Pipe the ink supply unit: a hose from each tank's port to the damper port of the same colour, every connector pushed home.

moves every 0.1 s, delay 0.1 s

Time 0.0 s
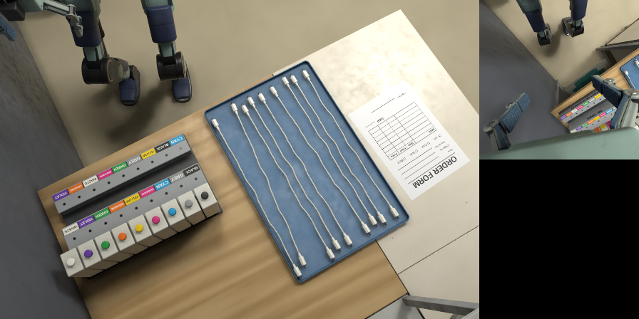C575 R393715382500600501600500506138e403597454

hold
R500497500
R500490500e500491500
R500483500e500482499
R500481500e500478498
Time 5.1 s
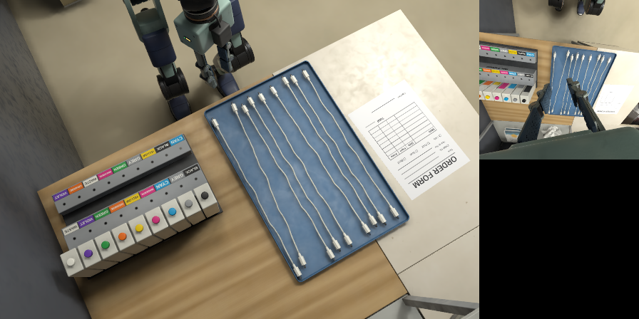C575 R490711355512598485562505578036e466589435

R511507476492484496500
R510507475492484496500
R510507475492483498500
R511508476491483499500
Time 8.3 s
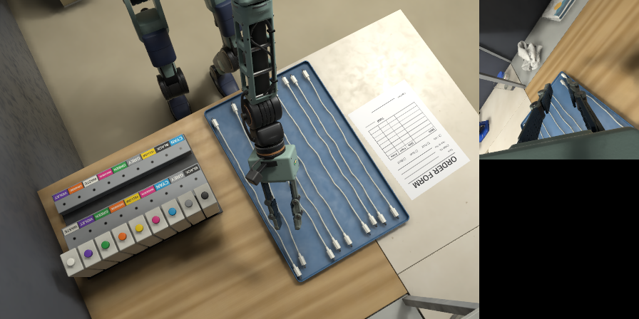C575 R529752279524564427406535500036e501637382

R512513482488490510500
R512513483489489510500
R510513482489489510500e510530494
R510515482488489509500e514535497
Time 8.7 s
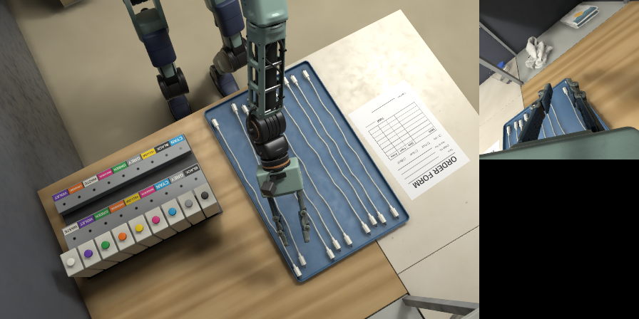C575 R534757272527556421404520482036e508647381

R511518482488490509500e518541500
R512522484489490509500e514544499
R508528488492493507500e510543500
R503531494496497503500e510542502
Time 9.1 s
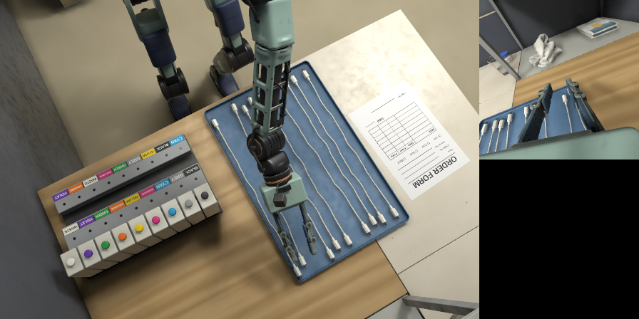C575 R538766264532547418406503465036e513664379

R501526498498499501500e507532503
R500518500e503519501
R499508500e500509500
Re500502500
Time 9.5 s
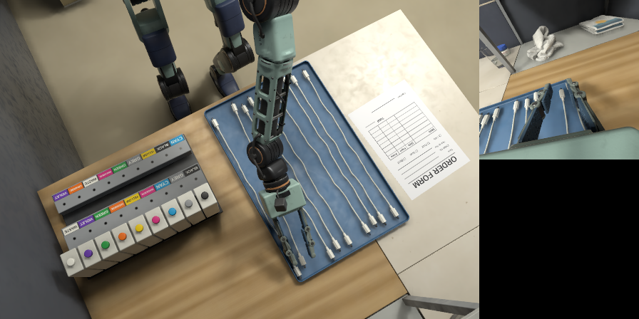C575 R539776263533545417407500463036e516678380

hold
hold
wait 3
R502507499501499500485
R503514498
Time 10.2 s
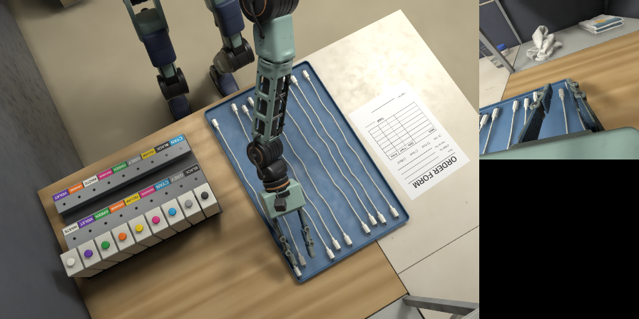C575 R539777263533546417407500463035e515679379

R502515499501500500500
R502511500
R501510500
R500509500
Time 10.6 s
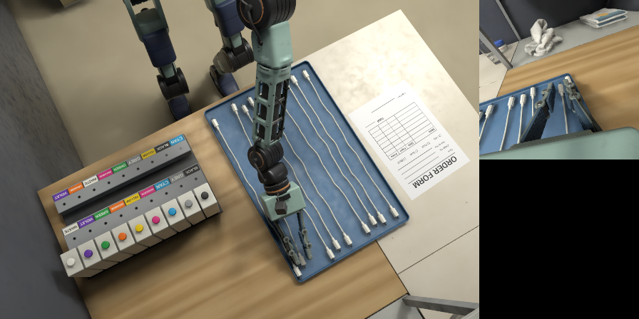C575 R540783263533546418407500463021e515685379

R499506500
R500501500
hold
R500500500500500501479
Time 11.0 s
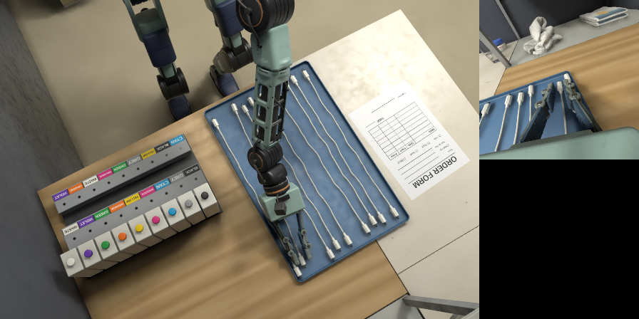C575 R540784263533546418407500463021e514686379

hold
hold
hold
hold
